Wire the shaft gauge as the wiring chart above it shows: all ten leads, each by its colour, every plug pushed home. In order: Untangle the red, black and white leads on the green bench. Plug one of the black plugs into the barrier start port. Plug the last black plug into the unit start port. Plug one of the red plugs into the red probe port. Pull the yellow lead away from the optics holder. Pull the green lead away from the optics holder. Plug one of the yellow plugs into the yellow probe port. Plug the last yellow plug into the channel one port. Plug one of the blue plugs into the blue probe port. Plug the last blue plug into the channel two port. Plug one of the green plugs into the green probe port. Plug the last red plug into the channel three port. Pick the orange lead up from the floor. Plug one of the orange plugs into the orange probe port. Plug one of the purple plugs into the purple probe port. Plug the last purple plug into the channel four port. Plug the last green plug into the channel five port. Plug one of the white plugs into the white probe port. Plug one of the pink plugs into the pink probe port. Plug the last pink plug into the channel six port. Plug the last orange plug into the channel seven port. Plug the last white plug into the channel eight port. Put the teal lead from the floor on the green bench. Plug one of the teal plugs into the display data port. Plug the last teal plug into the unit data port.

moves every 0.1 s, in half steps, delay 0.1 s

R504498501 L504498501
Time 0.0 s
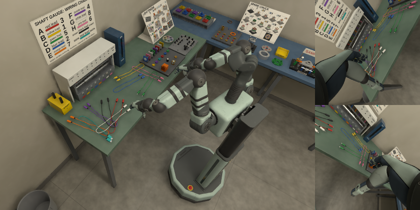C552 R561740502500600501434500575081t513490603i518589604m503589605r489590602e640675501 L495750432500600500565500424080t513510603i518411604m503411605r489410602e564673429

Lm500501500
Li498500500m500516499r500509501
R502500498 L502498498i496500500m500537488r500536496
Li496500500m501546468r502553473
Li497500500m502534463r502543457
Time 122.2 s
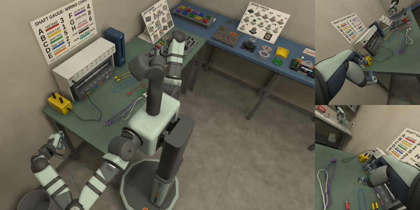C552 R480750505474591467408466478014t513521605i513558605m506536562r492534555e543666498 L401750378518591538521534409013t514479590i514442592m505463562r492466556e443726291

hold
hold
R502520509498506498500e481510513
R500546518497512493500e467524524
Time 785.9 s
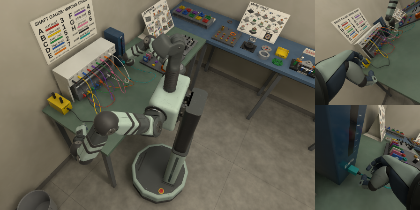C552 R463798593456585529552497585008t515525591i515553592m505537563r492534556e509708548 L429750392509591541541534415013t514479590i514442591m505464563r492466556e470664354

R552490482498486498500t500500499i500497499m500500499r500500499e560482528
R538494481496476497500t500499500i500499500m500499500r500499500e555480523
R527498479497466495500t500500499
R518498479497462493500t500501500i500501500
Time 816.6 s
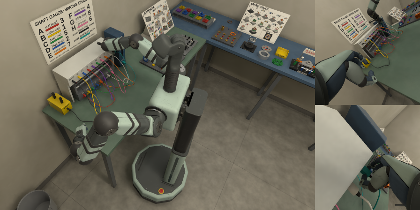C552 R442756574494599511544492589007t514525591i515550592m505538553r492537546e487686514 L429750392509591541541534415013t514479590i514442591m505464563r492466556e470664354

Rt501509496i502491495m500500499
Rt501507497i501493496
Rt501509497i502491495
Rt501510496i502489494
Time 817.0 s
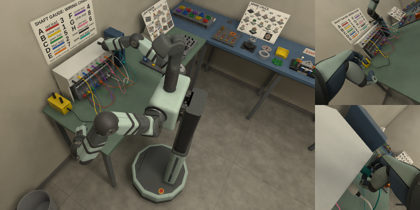C552 R442756573494599511544492589007t515525590i515551592m505538552r492537546e487686514 L429750392509591541541534415013t514479590i514442591m505464563r492466556e470664354

R504498499t502512495i503488493m500500501
R509498496t502514493i503486491
R512498492t502515493i502484490
R514498489t501516492i498483488
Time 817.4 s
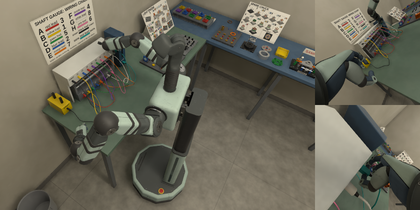C552 R443756573494599511544493589006t515525590i516551592m505538553r492537546e487684514 L429750392509591541541534415013t514479590i514442591m505464563r492466556e470664354

R514498492t502511495i501488493
Rt501506498i501492496m500500499
hold
R504500501
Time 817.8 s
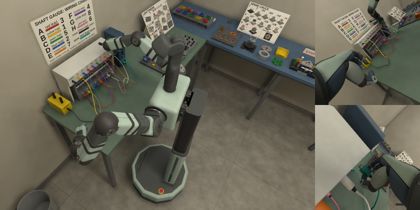C552 R444755572494599511544492589007t515525590i515550592m505538552r492537546e488683514 L429750392509591541541534415013t514479590i514442591m505464563r492466556e470664354

R504500501
hold
hold
R504500503495500505500
R503502507492500509500
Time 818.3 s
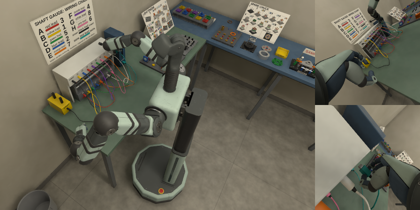C552 R444755572494599511544492589007t515525591i515550592m505538552r492537546e489682514 L429750392509591541541534415013t514479590i514442591m505464563r492466556e470664354

R498502510
R494500509497500504500
R495500505493500505500
R499500504491500506500
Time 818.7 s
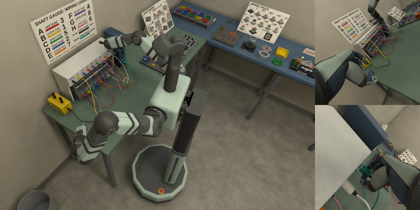C552 R443756573490599508544498590007t515525591i515550592m505538552r492537546e490682517 L429750392509591541541534415013t514479590i514442591m505464563r492466556e470664354

R502498502502500498500
R502498500518500489500
R500500500518500489500
R498500500
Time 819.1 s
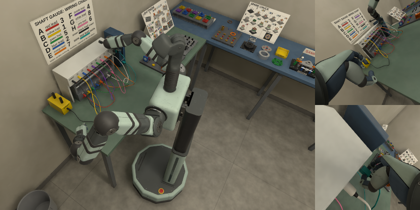C552 R442756574493599512544493589007t515525591i515550592m505538552r492537546e487685514 L429750392509591541541534415013t514479590i514442591m505464563r492466556e470664354

R500500502496500501500
R502498502489498506500t501509496i502491495m500500501
R502498502491498506500t501511495i502489494
Rt501513494i502488493
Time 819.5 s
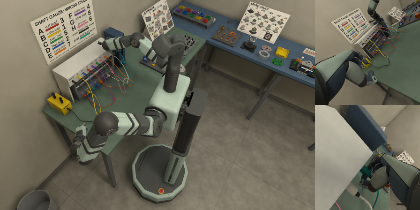C552 R442756573492599510544495590007t515525591i515550592m505538552r492537546e488684515 L429750392509591541541534415013t514479590i514442591m505464563r492466556e470664354

Rt502514493i503487491
Rt502515492i503485490
Rt502516492
hold
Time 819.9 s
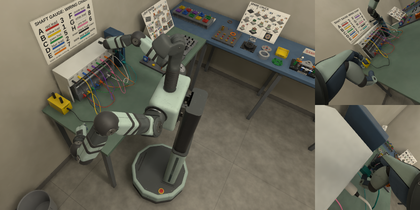C552 R442756573491599508544497590006t515525590i516550592m505538553r492537546e489684516 L429750392509591541541534415013t514479590i514442591m505464563r492466556e470664354

hold
hold
hold
hold
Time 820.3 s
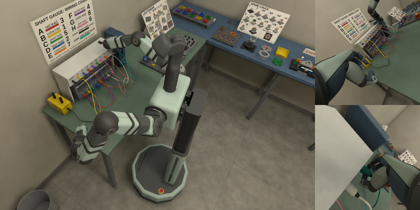C552 R442756574491599508544497590006t514526590i516550592m505538553r492537546e489684516 L429750392509591541541534415013t514479590i514442591m505464563r492466556e470664354

hold
R496498501
R489496502
hold
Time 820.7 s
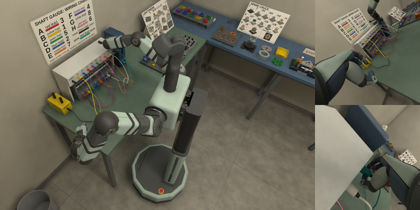C552 R442756574491599508544497590006t514526590i516551592m505538553r492537546e488684516 L429750392509591541541534415013t514479590i514442591m505464563r492466556e470664354

hold
R494500501
hold
hold
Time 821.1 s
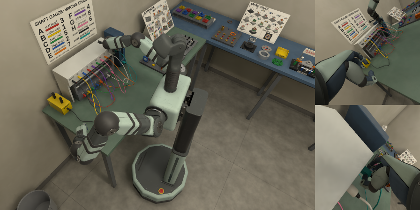C552 R442756574491599508544497590006t513526590i516551592m505538553r492537546e488685515 L429750392509591541541534415013t514479590i514442591m505464563r492466556e470664354

R498498500
R503498496
R508498491t505515493i502484489
R513498488
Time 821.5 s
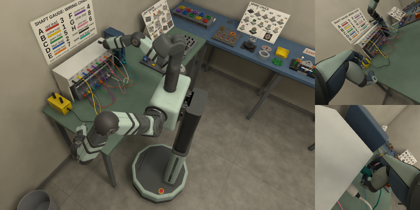C552 R442756573491599508544497590006t514526590i516551592m505538553r492537546e488684516 L429750392509591541541534415013t514479590i514442591m505464563r492466556e470664354

R516498489
R516496489
R513498494t501511496i502488493
Rt501506498i501492496m500500499
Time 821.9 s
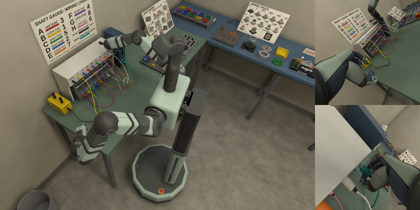C552 R444755571490599508544497590006t516526590i516550592m505538553r492537546e490681516 L429750392509591541541534415013t514479590i514442591m505464563r492466556e470664354

hold
hold
hold
hold
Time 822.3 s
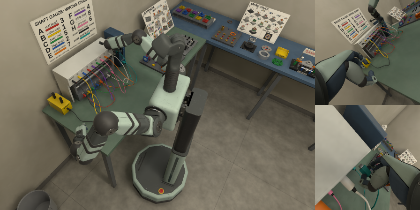C552 R444756572491599508544497590007t516525590i515550592m505538552r492537546e490681516 L429750392509591541541534415013t514479590i514442591m505464563r492466556e470664354

hold
hold
hold
hold
